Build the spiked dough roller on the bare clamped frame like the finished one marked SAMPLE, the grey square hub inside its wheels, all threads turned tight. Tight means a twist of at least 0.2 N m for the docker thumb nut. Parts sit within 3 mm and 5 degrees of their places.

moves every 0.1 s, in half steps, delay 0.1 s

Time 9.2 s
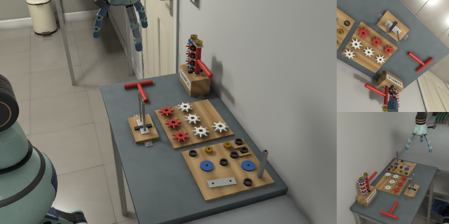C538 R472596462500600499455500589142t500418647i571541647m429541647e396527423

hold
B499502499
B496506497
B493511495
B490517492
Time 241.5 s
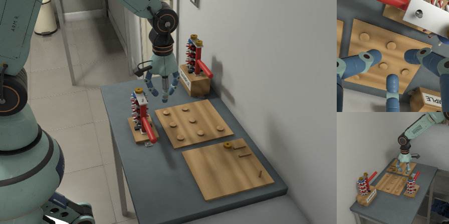C538 R499651469500600500484500599034t500475646i522513646m478512646e431535449

R586544464499490497500
R586544464499490497500
R586544464499488497500
R587544462500488500500
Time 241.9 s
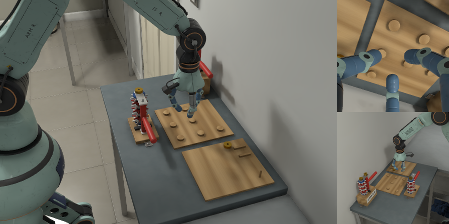C538 R517661461500600500476500597034t500475646i522513646m478512646e447545449

R587544462500488500500
R586544464499490497500
R583542465499490497500
R574538468499490497500
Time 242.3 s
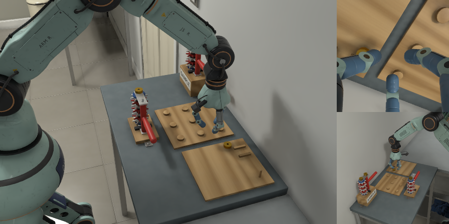C538 R536670453499600500468499595034t500475646i522513646m478512646e462558447

R560532476499492497500
R540520485
R519510493
R504502498
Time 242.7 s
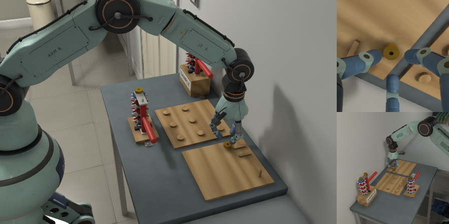C538 R547675448499600500464500593034t500475646i522513646m478512646e471570445

hold
hold
R500518500
R498536499
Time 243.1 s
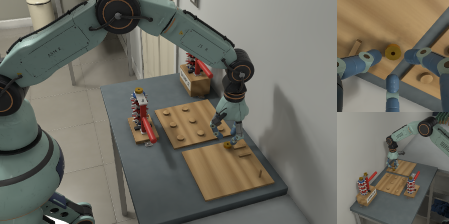C538 R547676448500600500464500593034t500475646i522513646m478512646e472571444

R498542499
R501536498
R500520500
hold
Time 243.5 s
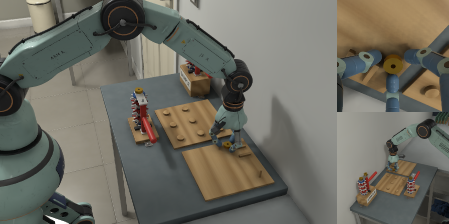C538 R547684447500600500464500593034t500475646i522513646m478512646e474575444

R500502500t500504500i497498500m503499500
Rm503499501
Rt500504500i496498500
Rt500504500i496498500m504498500
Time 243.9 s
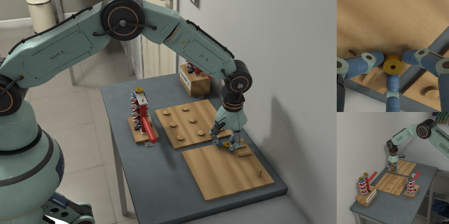C538 R547684447500600500464500593029t500478646i520511646m480511647e474575445

Rt500504500i496498500m504497500
Rt500504500i496498500m504497500
Rt500499500i500500501m501500500
Rt500503499i496498498m505497498
Rt500505497i494496496m507496496
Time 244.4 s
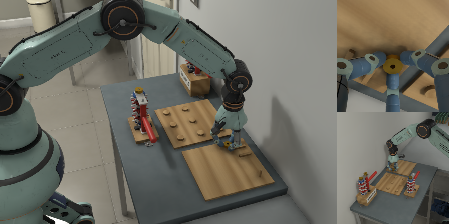C538 R547684447500600500464500593023t500481647i517510647m483510647e474575444

Ri494496497
Rt500506498i494496497m507496497
hold
Rm506496498
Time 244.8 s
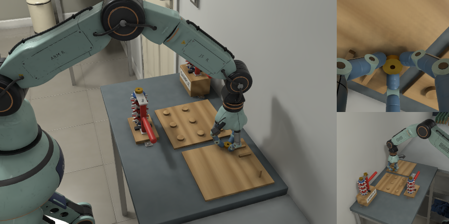C538 R547684447500600500464500593021t500482646i516509646m484509646e474575444

R499498502t500505498
R497482501500498500500
R492460502500494500500
R477442507500482500500
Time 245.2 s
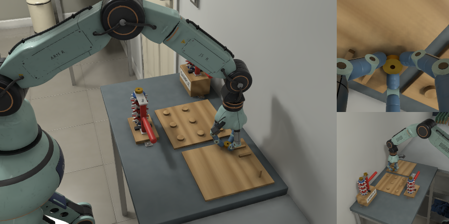C538 R547683447500600500463500593021t500482646i516509646m484510647e474574445

R458434511500466500500
R436440516500458500500
R421450521500456500500
R412456523499456502500
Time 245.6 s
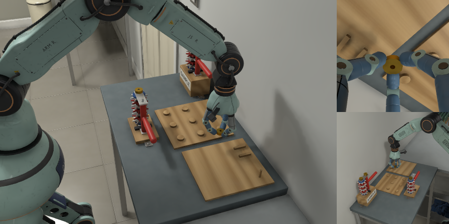C538 R538670450501600500444500583021t500482646i516509646m484509647e465561445

R412458523499454502500
R412460523499454502500
R411460525499454502500
R412460523501456503500
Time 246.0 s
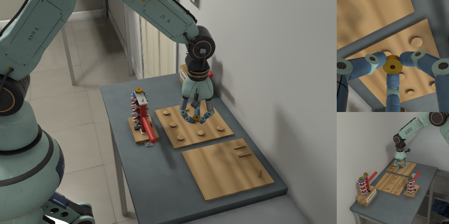C538 R519661455501600500420501559021t500482646i516509646m484509647e449546447

R412458523501456503500
R412458523499454502500
R411460525499454502500
R414464524501456503500
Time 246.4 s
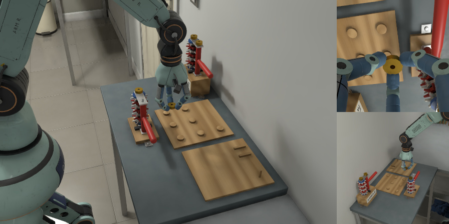C538 R500652460501600500404501529021t500482646i516509646m484509647e433536447

R418468522501460503500
R434484518499470502500
R454500514499482502500
R477504507501492503500
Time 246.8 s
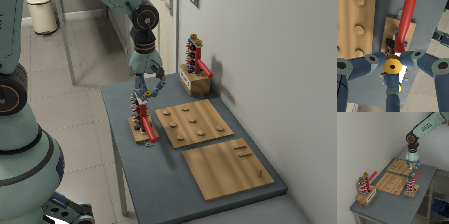C538 R483646465501600500400501501021t500482646i516509646m484509647e417530445

Ri495496498m506495497
R500500500
hold
hold
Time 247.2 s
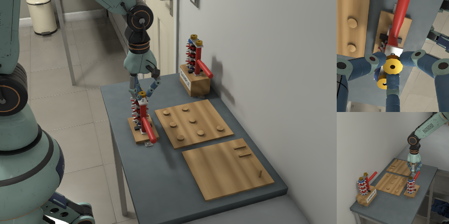C538 R480646466500600500400500497021t500482646i516509646m484509647e416530444

R502502501
R502504501
R502508501501500498500
R500512500
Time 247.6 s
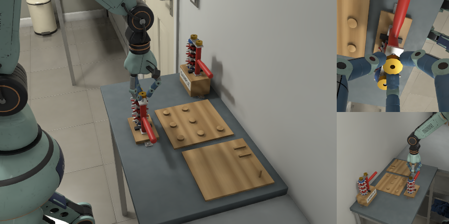C538 R480647466500600500400500497021t500482646i516509646m484509647e416530445

R500514500
R500514500
R500510500
R500504500
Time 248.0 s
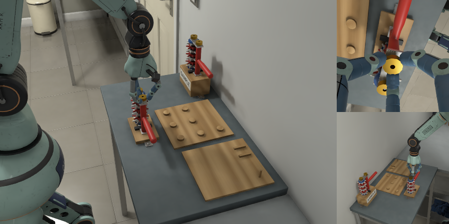C538 R480650466500600500400500497021t500482646i516509646m484509647e418530445

hold
R500502500
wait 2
R500502500500544500500t500508497i491493496m510493495
R500502500500590500500t500510496i490492495m511492494
R500500500502606501500
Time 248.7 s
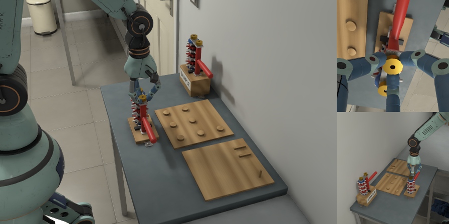C538 R480650466500600500401500510021t500482646i516509646m484509646e418530445

R500500500502610501500i489494495
R501502498502610501500
R501502498501608503500
R500500500501608503500
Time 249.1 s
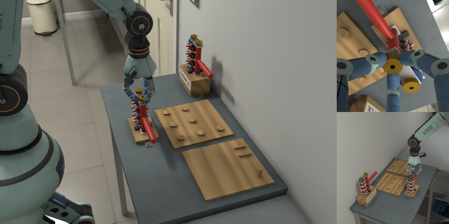C538 R480650466501600500439500579020t500482646i516509646m485510646e418530445

R500500500500610500500
R500500500500608500500
R500500500502608501500
R500502500502608501500m510490494
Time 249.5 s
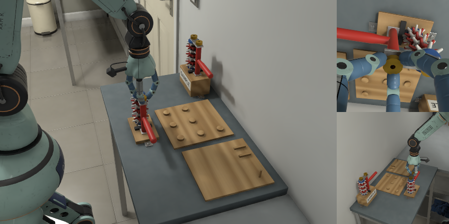C538 R480650466500600500516500599020t500482646i516509646m485510646e418530445

R500500500502610501500
R500500500502608501500
R500500500502610501500
R500500500500608500500
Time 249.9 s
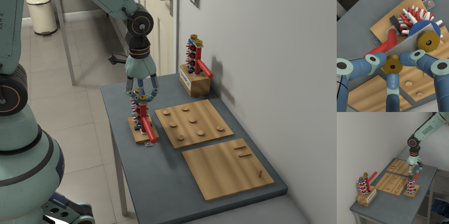C538 R480650466500600500582500557020t500482646i516509646m484509646e418530445

R500500500500608500500
R500500500502610501500
R500500500502608501500
R500500500502608501500
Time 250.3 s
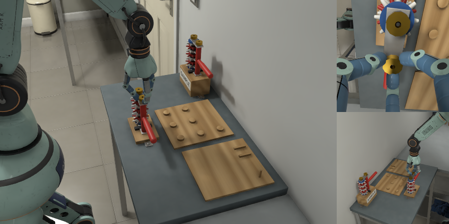C538 R480650466500600500598500478020t500482646i516509646m484509646e418530445

R500500500500610500500
R500500500500608500500
R500500500500608500500
R500500500502610501500
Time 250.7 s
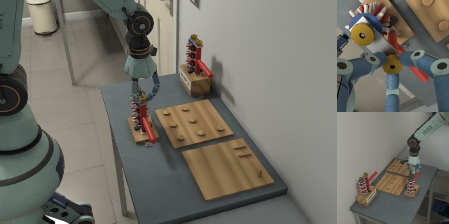C538 R480650466500600500552500415020t500482646i516509646m484509646e418530445

R500500500502608501500
R500500500500610500500
R500500500500608500500t500508497i493494496m508493496
R500500500500608500500t500503499i498498499m503498499
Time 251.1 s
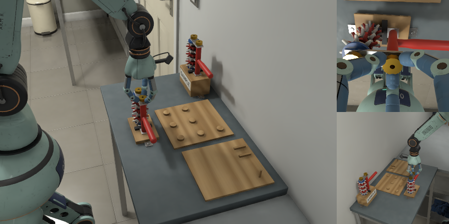C538 R480650466500600500473500404020t500482646i515509646m484509646e418530445

R500500500500598500500t500499500i501501500m499501500
R500502500500548500500t500497500i503502500m497501500
R500504500500488500500t500495500i504503500m496502500
R500502500500440500500i503502500
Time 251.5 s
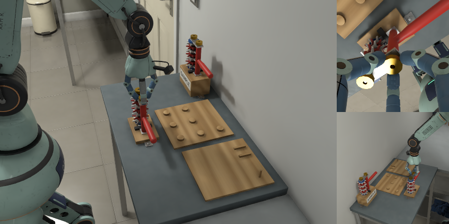C538 R480650466500600500422500438024t500480647i517509646m483510647e418530445

R500500500500410500500
R500500500500396500500
R500500500498392499500
R500500500498394499500
